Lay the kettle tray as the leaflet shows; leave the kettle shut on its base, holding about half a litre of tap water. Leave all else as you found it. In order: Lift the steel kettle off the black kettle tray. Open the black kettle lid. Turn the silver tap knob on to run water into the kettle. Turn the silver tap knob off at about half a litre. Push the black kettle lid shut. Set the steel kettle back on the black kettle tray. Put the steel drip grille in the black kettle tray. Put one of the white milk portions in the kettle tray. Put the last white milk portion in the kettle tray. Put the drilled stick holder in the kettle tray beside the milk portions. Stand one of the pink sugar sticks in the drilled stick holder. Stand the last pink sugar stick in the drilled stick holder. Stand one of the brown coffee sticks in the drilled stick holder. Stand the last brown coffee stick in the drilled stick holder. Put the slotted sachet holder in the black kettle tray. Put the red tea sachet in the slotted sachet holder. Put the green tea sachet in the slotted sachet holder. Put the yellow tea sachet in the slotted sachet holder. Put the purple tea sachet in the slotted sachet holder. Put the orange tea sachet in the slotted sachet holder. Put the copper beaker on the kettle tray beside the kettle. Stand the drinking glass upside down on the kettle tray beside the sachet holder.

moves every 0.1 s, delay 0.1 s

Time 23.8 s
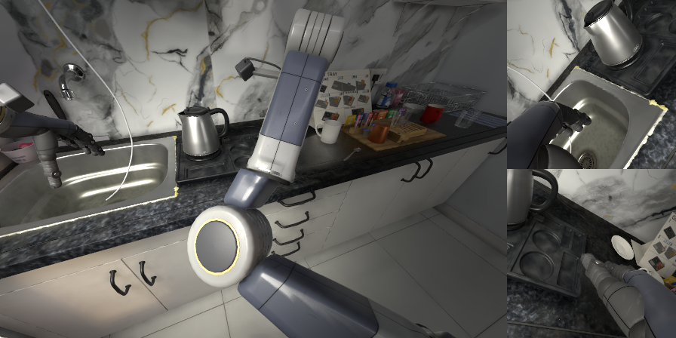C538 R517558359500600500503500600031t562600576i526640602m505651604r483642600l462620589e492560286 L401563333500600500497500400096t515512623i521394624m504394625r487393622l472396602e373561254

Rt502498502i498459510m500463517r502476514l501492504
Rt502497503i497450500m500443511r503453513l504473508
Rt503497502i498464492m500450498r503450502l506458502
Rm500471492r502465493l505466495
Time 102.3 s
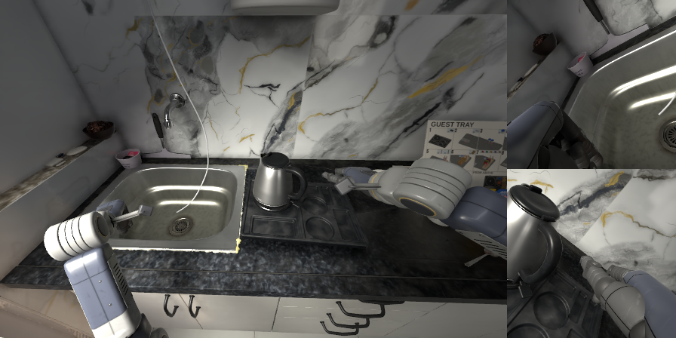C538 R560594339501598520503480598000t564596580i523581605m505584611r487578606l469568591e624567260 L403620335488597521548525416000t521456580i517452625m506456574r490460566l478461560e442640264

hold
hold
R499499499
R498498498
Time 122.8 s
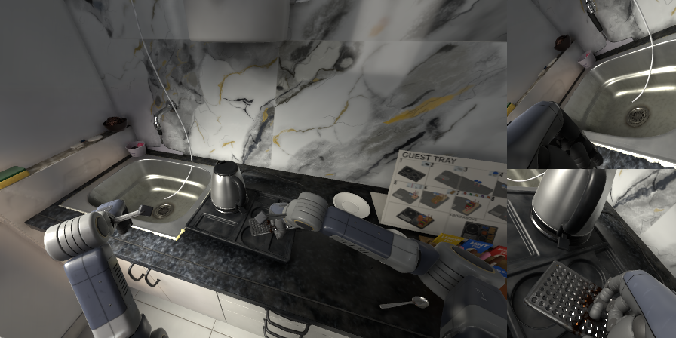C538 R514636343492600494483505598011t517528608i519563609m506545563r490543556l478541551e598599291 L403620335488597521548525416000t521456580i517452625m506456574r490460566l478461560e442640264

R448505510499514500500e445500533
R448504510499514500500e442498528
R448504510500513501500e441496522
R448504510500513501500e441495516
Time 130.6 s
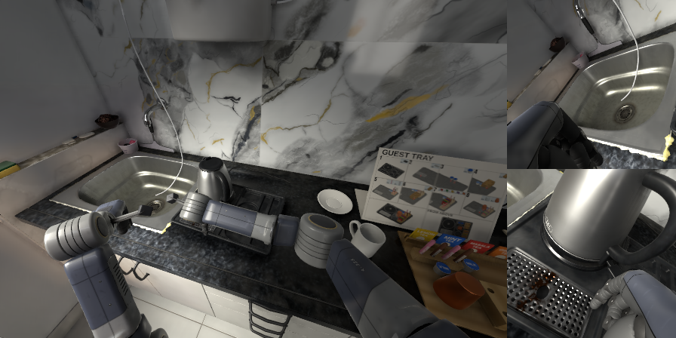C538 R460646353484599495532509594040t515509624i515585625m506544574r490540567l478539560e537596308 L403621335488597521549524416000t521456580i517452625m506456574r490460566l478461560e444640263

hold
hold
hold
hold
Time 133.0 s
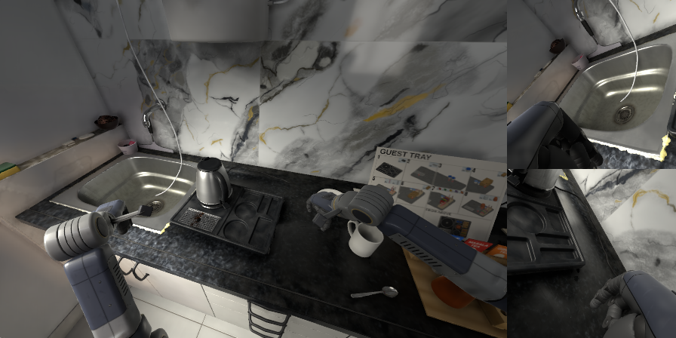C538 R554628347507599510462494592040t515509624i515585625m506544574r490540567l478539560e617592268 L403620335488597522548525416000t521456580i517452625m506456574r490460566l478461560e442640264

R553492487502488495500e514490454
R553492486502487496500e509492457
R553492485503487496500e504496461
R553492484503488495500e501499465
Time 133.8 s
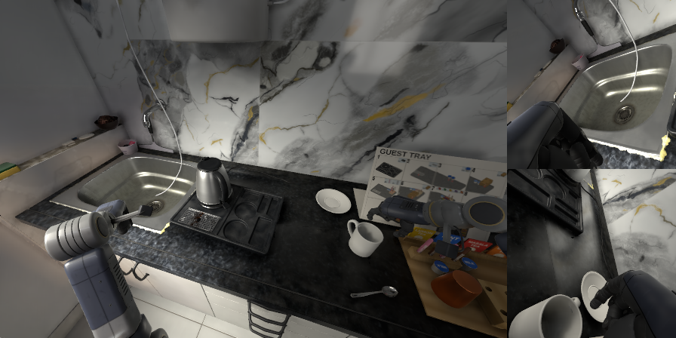C538 R601621335513597522431494572040t515509624i515585625m506544574r490540567l478539560e623588234 L403620335488597522548525416000t521456580i517452625m506456574r490460566l478461560e442640264

R551492480503488495500e499498491
R551492481503488495500
R552492480502488495500
R551494480502488495500e503492504
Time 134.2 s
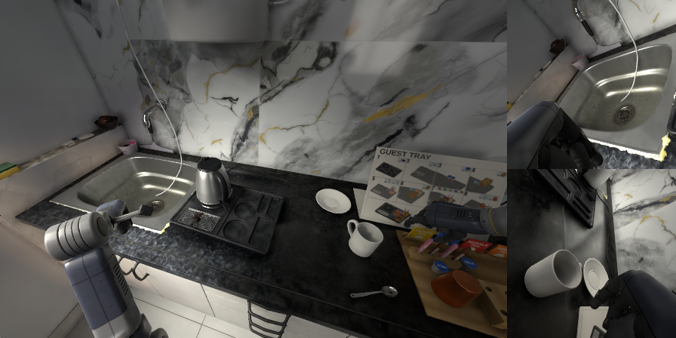C538 R624618327515595528419496558040t515509624i515585625m506544574r490540567l478539560e622588228 L402620335488597522548525416000t521456580i517452625m506456574r490460566l478461560e442640264

R550498481502488496500e504490508
R543513483502489496500e502497509
R534530487502492496500e500507509
R520545492501495497500e497516507
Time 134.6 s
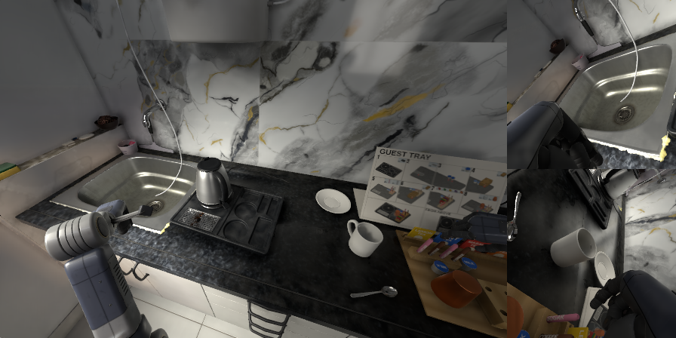C538 R645621320515593534410498544040t515509624i515585625m506544574r490540567l478539560e623586231 L402620336488597522548525416000t521456580i517452625m506456574r490460566l478461560e442640264

R507550496e494522505
R500545499e494519504
R498534499
R498517499
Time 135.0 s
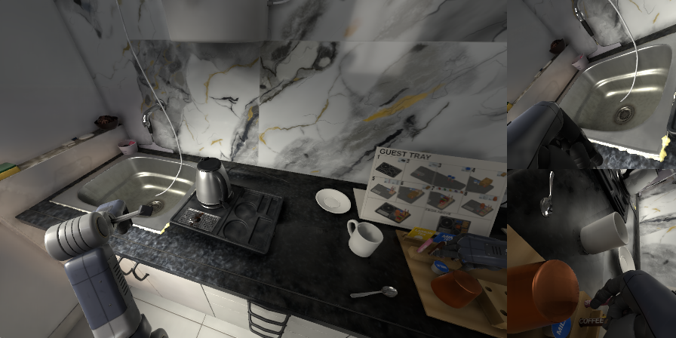C538 R648641319515592535409500541040t515509624i515585625m506544574r490540567l478539560e621594233 L402620335488597522548525416000t521456580i517452625m506456574r490460566l478461560e442640264

hold
hold
hold
R500499499
R499502499501499500500t500505500i500495500
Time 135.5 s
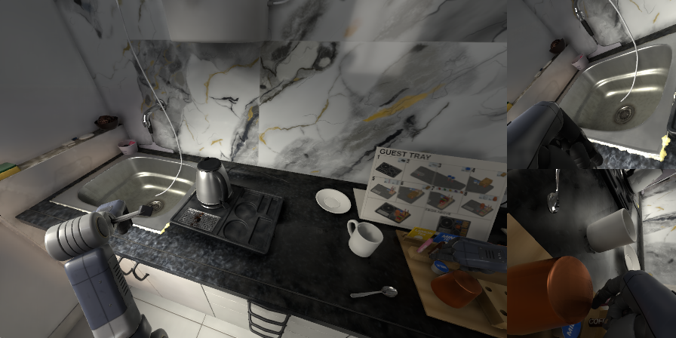C538 R648644319516592535409500541040t515509624i515585625m506544574r490540567l478539560e620596233 L402620335488597522548525416000t521456580i517452625m506456574r490460566l478461560e442640264

R496506500502495499500
R495510500502495499500t500505500i500495500
R497512499501497499500t500504500i500495500
R498511499i500495500
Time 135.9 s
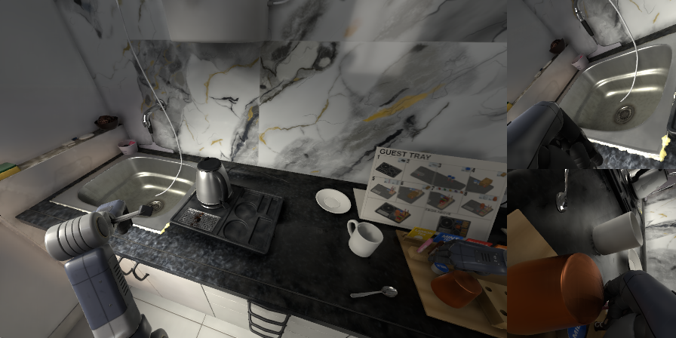C538 R647648319515591538407500536032t515514624i515579625m506544574r490540567l478539560e620597234 L402620335488597522548525416000t521456580i517452625m506456574r490460566l478461560e442640264

R499508499t500503500i500495500
R499504499t500504500i500495500
R499501499t500504500i500495500
Rt500504500i500495500
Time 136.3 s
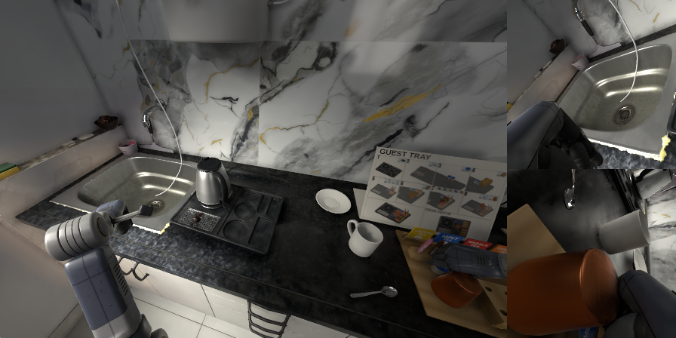C538 R647651319515591538407500536024t515519624i515573625m506544574r490540567l478539560e619599234 L402620335488597522548525416000t521456580i517452625m506456574r490460566l478461560e442640264

Rt500504500i500495500
Rt500504500i500495500
Rt500501500i500498500
Rt500504499i500496499r500500499
Rt500508498i501492498m500500497r500500497l501501498
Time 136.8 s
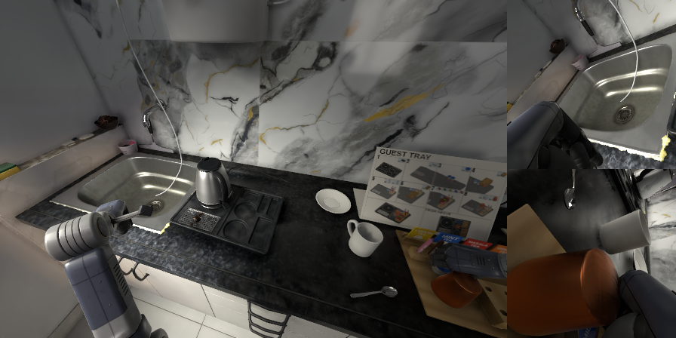C538 R647651319515591538407500536019t515522625i515568626m506544574r490540567l478539560e619599234 L402620335488597522548525416000t521456580i517452625m506456574r490460566l478461560e442640264

R499493499t500512498i501489497
R499482499m500500497r500500497l501501497
R499467499t501511498i501489497m500500497r500500497e505486495
R499454499m500500497r500500497l500500498e508479495
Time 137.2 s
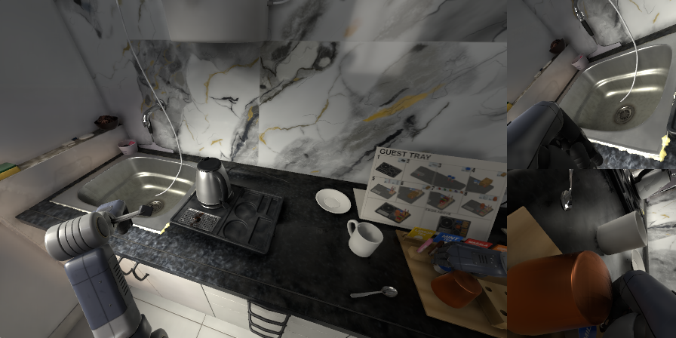C538 R647648319515591538407500536017t515524624i515567625m506544571r490540564l479540557e619598234 L402620335488597521548525416000t521456580i517452625m506456574r490460566l478461560e442640264

R498445500m500500497r500500497l500500498e508476496
R495440501501501500500e508475497
R483446507502502500500m500500497r500501497l500501498e505481496
R467460515504504500500e500493491
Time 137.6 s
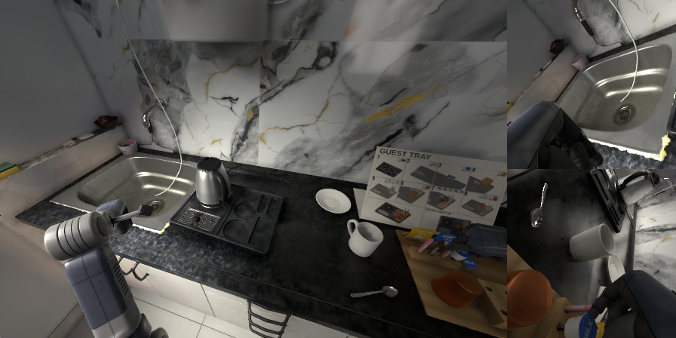C538 R647625319515591538407500536017t515524624i515567625m507544567r490540560l479540555e623588232 L402620335488597522548525416000t521456580i517452625m506456574r490460566l478461560e442640264

R454478522505506500500m500500497r500501497l500501498e497505491
R447496525506507500500e495514493
R445507526506507500500e494518497
R445511526506507500500m500501499r500501499l500501499e494518500
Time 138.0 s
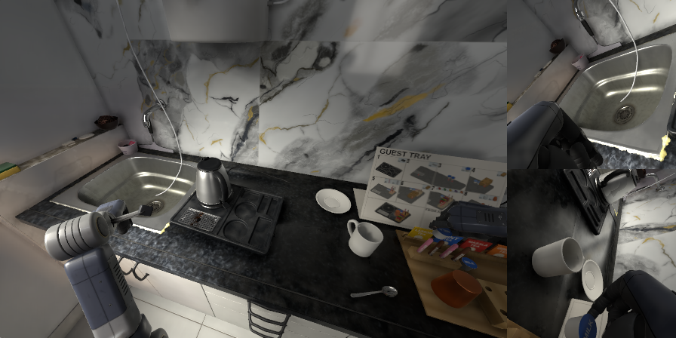C538 R629615329519588543410498544017t515524624i515567625m507544564r490541557l478541552e622588229 L402620336488597521548525416000t521456580i517452625m506456574r490460566l478461560e442640264

R445511526507507499500e495516504
R444511526507508499500e497512509
R444511526506508500500r499501499
R444511526505507500500
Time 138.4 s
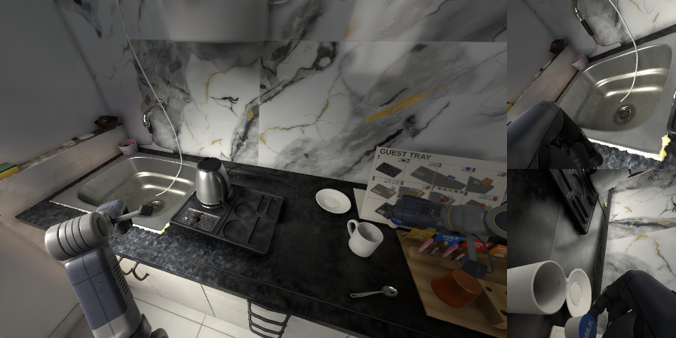C538 R605620341525584548416495554017t515524624i515567625m507545563r490542556l478542551e620595230 L403620335488597521548525416000t521456580i517452625m506456574r490460566l478461560e442640264

R445511527504507500500
R445511527503507501500
R445511527502507501500
R445511526502508500500
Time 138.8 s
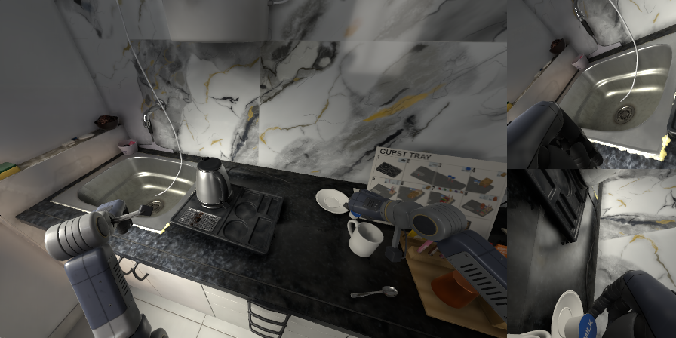C538 R582625353530581550422491562017t515524624i515567625m507545563r490543556l478542551e619599244 L403620335488597522548525416000t521456580i517452625m506456574r490460566l478461560e442640264

R446511527501508500500
R446510527500508501500
R446510527499508501500
R447511527498508501500e464505553
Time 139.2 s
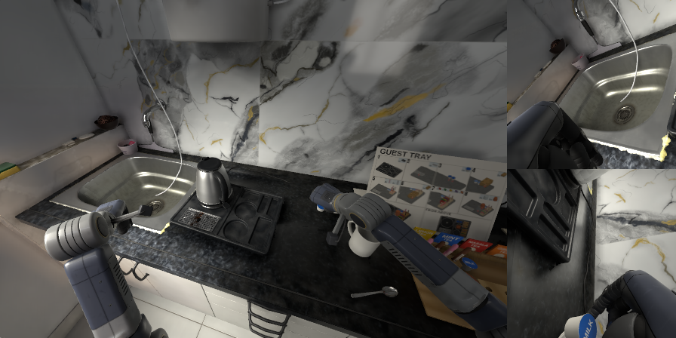C538 R558629365535581547429490570017t515524624i515567625m507545563r490543556l478542551e609608267 L403620335488597521548525416000t521456580i517452625m506456574r490460566l478461560e442640264

R447511528498507502500e461499551
R447510528497507502500e457495549
R447510528496508502500e452492546
R447510528495508502500e448488542
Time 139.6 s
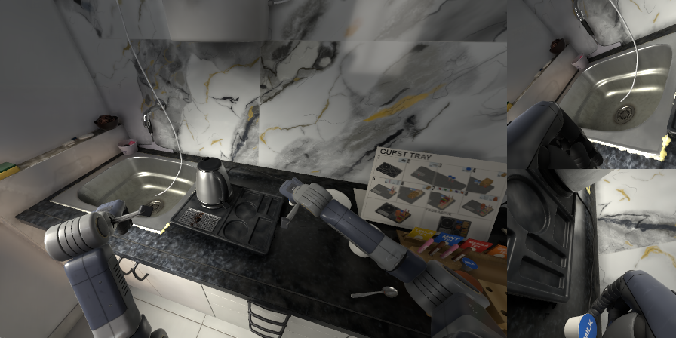C538 R534635376537584539438491578017t515524624i515567625m507545563r490543556l478542551e592608289 L403620335488597521548525416000t521456580i517452625m506456574r490460566l478461560e442640263

R447510528495507503500e445485537
R447510528495507503500e441483531
R450509528496507503500e438482525
R453508526496507503500e436479519
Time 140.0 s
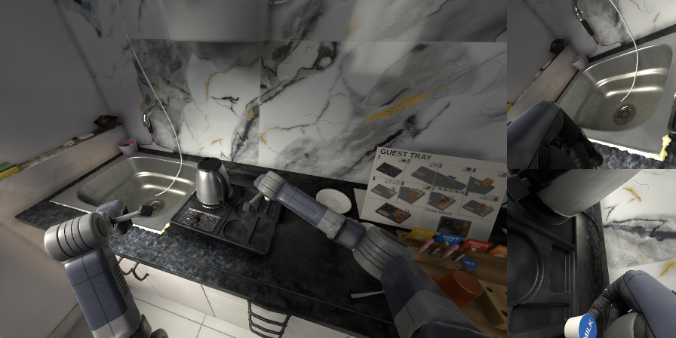C538 R511640388538588528447496585017t515524624i515567625m507545563r490543556l478542551e568602305 L403620335488597521548525416000t521456580i517452625m506456574r490460566l478461560e442640263

R459508523496506503500t500511498
R470509517497505502500
R482510511
R493505505500501501500
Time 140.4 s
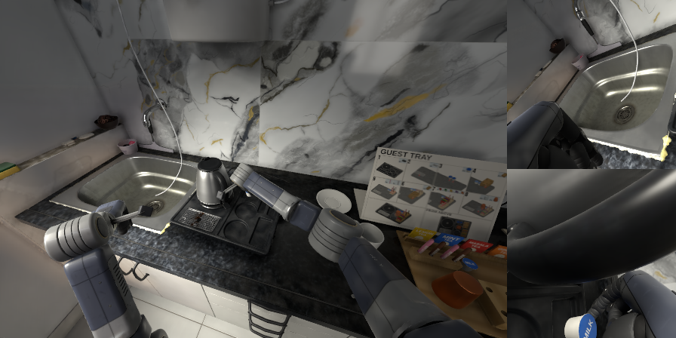C538 R492645397537591518455500589017t515524624i515567625m507545563r490543556l478542551e542594310 L403620335488597521548525416000t521456580i517452625m506456574r490460566l478461560e443640263

hold
hold
hold
hold
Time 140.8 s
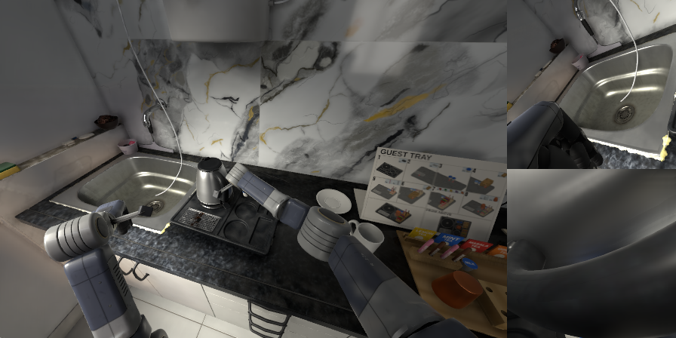C538 R490646399537591518456500590017t515524624i515567625m507545563r490543556l478542551e538593310 L403620335488597522548525416000t521456580i517452625m506456574r490460566l478461560e443640263

hold
hold
hold
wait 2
R501500499
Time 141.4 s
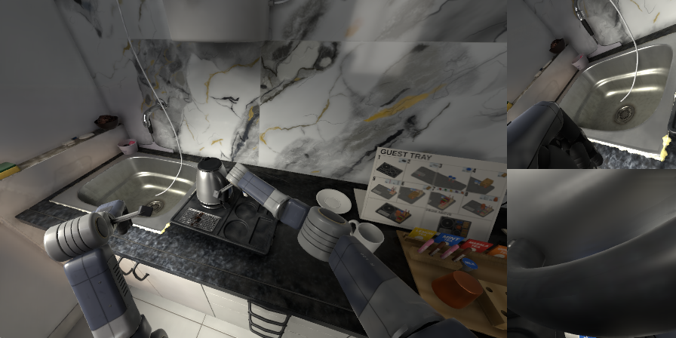C538 R490646399537591518456500590017t515524624i515567625m507545563r490543556l478542551e538593310 L403620335488597522548525416000t521456580i517452625m506456574r490460566l478461560e443640263

R501505501
R501511502501500501500
R502512501
R501510500501500500500
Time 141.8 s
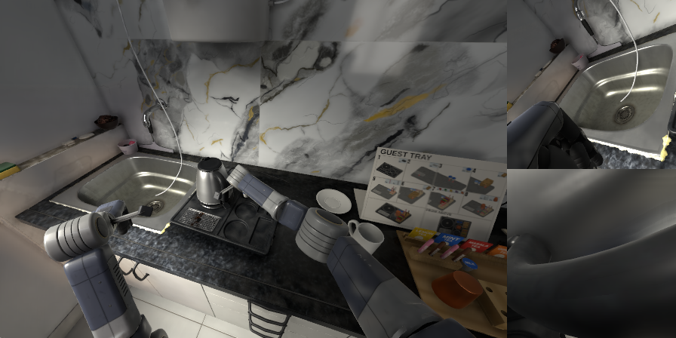C538 R490650400536591519456499590017t515524624i515567625m507545563r490543556l478542551e537593310 L403620335488597522548525416000t521456580i517452625m506456574r490460566l478461560e443640263

R501504499
hold
hold
R501499499
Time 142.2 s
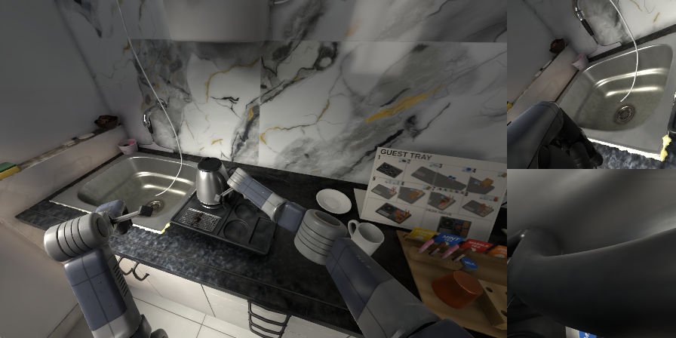C538 R490652400537591519456499590017t515524624i515567625m507545563r490543556l478542551e536594309 L403620335488597522548525416000t521456580i517452625m506456574r490460566l478461560e443640263

hold
hold
Rt500508498i501492498
R501498498t500503500i500497500
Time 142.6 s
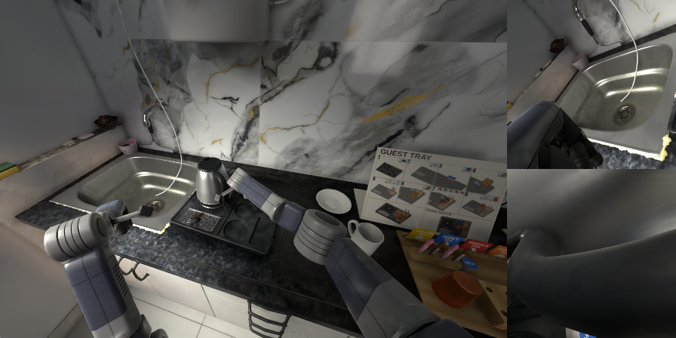C538 R490652400537591519456499590017t515524624i515567625m507545563r490543556l478542551e536594309 L403620335488597522548525416000t521456580i517452625m506456574r490460566l478461560e443640263

Rt500499500i500501500
Rt500498500i500502500
Rt500497500i500503500
R501498499t500496500i500504500
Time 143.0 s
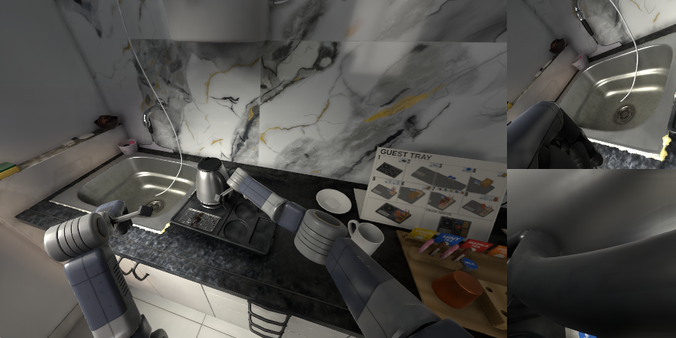C538 R490651400537591519456499590021t514521624i515569625m507545563r490543556l478542551e536594309 L403620335488597521548525416000t521456580i517452625m506456574r490460566l478461560e443640263

R501493499t500496500i500505500m500499505r500500503l500498503
R501487499t500498500i500504500m500498507r500499504l500499503
R502483498t501499500m500499507r500498507l500499504
R501484498t501500500m500500506r500500504
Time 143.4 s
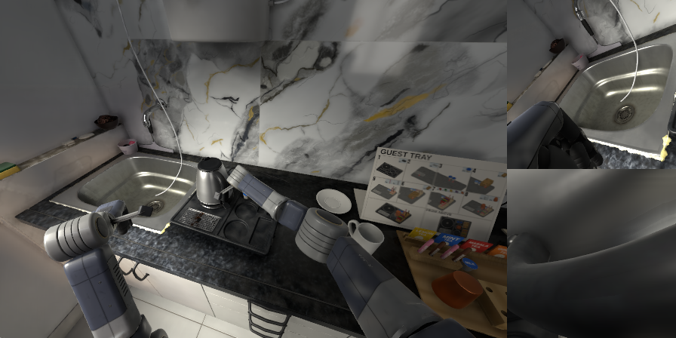C538 R490648400537591519456499590026t514518624i515575625m507543569r490542559l478541554e537593310 L403620335488597522548525416000t521456580i517452625m506456574r490460566l478461560e443640263

R501490499r500501504l501498504
Rr500500502
Ri500501500m500500501r500500502l501499503
Rr500499501
hold
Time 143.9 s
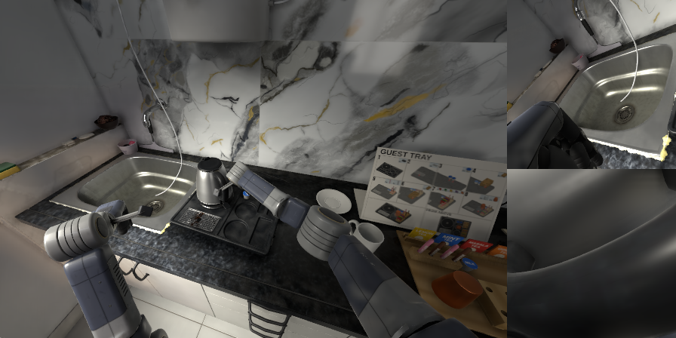C538 R490645400537591519456499590027t515518624i515576625m507543574r490541565l478539559e538592310 L403620335488597521548525416000t521456580i517452625m506456574r490460566l478461560e443640263

Rt500497501i501505501m499500505
Rt500488502i503514502m498505523r500500501
Rt500478500i505523500m498527543
Rt500476498i504522498m501552543
Rt500483497i504513497m502551525r500499500
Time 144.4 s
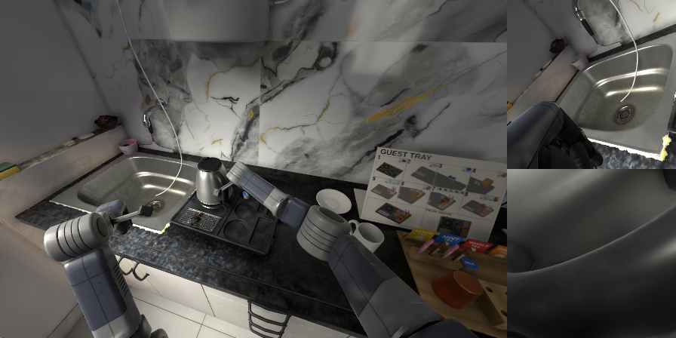C538 R490645400537591519456499590050t515505626i518592627m505549600r490541566l479539560e537592310 L403620335488597522548525416000t521456580i517452625m506456574r490460566l478461560e443640263

Rt500491498i504506498m501536506
Rm500517500
hold
R501497498t500505501i501493501m500495500
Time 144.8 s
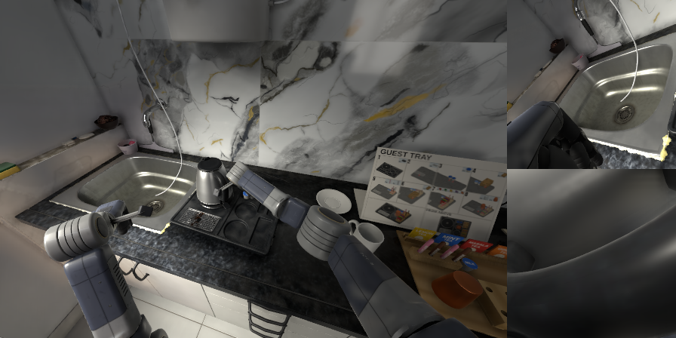C538 R490645400537591519456499590096t515488623i523605624m506604625r490540566l479539560e537592310 L403620335488597522548525416000t521456580i517452625m506456574r490460566l478461560e443640263

R501485498t500512501i500483501m500488500
R504472498500501500500t500515501i500485501m500488500
R514466493500503501500t500513500i500488500m500488500
R526467487500505503500t500506500m500490500e535498505
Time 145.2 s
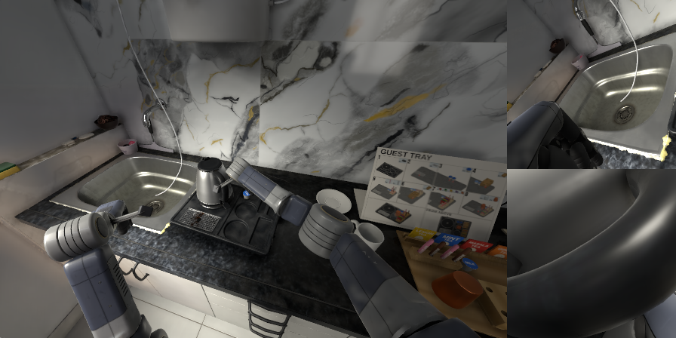C538 R491639400537591519456499590078t515499624i523590625m506595625r490540566l479539560e539591311 L403620335488597521548525416000t521456580i517452625m506456574r490460566l478461560e443640263

R540478483501507504500t500506500m500495500e547507500
R548491479501509504500t500503500m501500500e549515494
R551498477500510505500t500507500i500497500m500499500r500500499l500500499e547519488
R551499477500510505500t500501500i500499500r500500501l501500500e544518485
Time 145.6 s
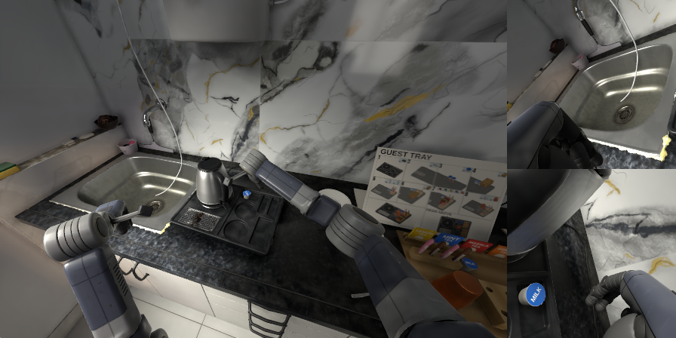C538 R505629394534593517466495594063t515508624i524585625m506587625r490540566l479539560e558594311 L403620335488597522548525416000t521456580i517452625m506456574r490460566l478461560e442640263

R551498477500510505500t500505500i500497500m500495499r500500499l500500499
R551498477500510504500t500499500i500501500m500499500r500500501l500500501
R552498477500510504500
R552499477500510505500e533514475
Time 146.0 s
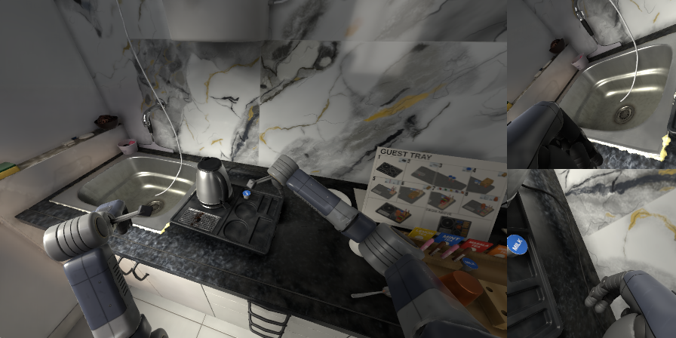C538 R527628384529595513480492598056t515512624i524582625m506583625r490540565l478539559e576602303 L403620335488597522548525416000t521456580i517452625m506456574r490460566l478461560e442640263

R551498478500510505500e531512473
R550498478500510504500t500499500e527513472
R550498478501510504500e524513470
R550498477501510505500e522513469
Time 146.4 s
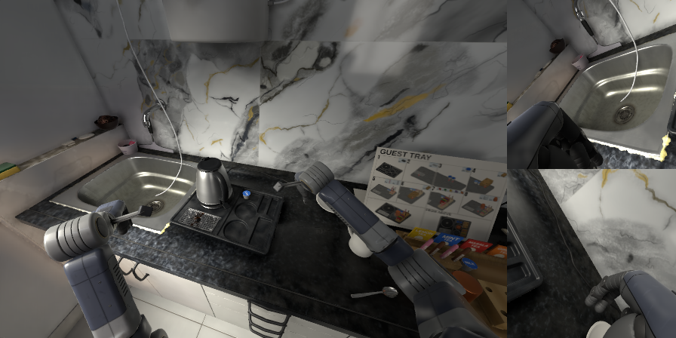C538 R549628375523597510495491599059t515510624i524584625m506585625r490540566l478539560e590608291 L403620335488597522548525416000t521456580i517452625m506456574r490460566l478461560e442640263

R550497477500510505500e519511469
R550497478500510504500e516510470
R550497478500509504500e514509470
R550498477500509505500e511509470
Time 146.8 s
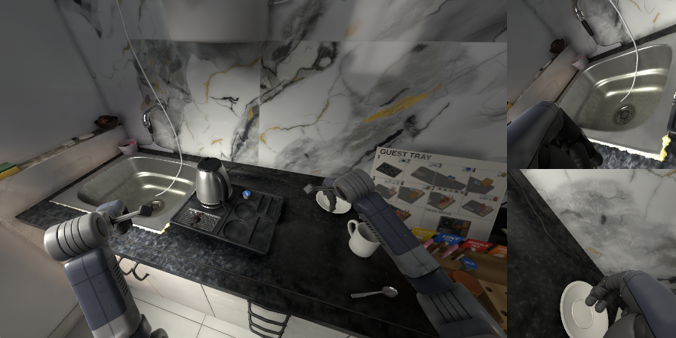C538 R571627365518598508511490599060t515510624i524584625m506585625r490540566l478539560e599614277 L403620335488597522548525416000t521456580i517452625m506456574r490460566l478461560e442640263

R550497477501510504500e509507471
R549498478501510504500e508506472
R550498478500510505500
R550498477500510505500
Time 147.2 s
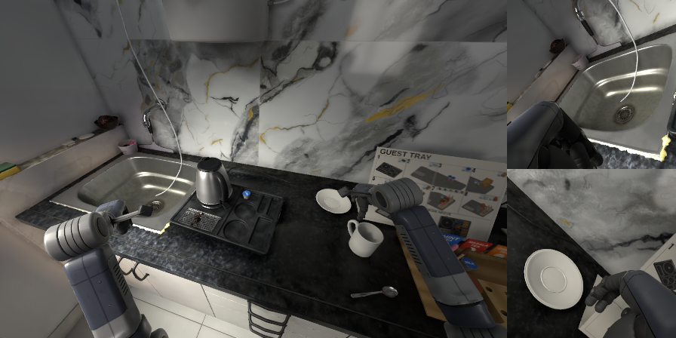C538 R593626356512599508526490596060t515510624i524584625m506585625r490540566l478539560e603617263 L403620335488597522548525416000t521456580i517452625m506456574r490460566l478461560e442640264

R550497477501510504500
R549497478501509504500e506499480
R549497478501509504500
R550497477501510504500
